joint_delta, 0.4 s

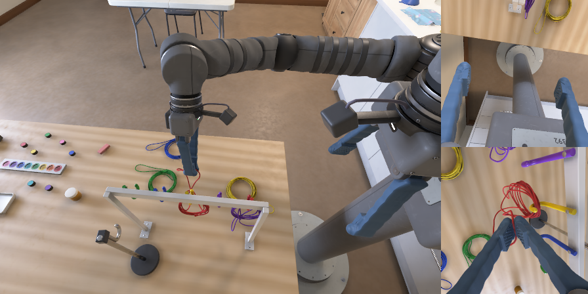R joints 84 12 -66 70 -125 111 22, 610 42 258, -3 39 -92, 4 92 39, 0. L joints 118 38 -75 124 -99 128 -133, 319 119 406, 0 0 -100, 0 -100 0, 124. Camera 506 287 707, 7 -58 -81, -99 -12 0

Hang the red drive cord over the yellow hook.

R514494489503498498472499 L500500500500500500500500
